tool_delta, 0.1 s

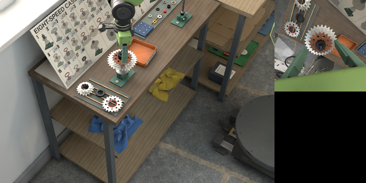R -52 1266 1237, -4 100 -1, -24 0 97, 87. Base. Camera 1427, 1 78 63, 100 -1 0

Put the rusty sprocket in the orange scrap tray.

R499500523500501497500 B500500500
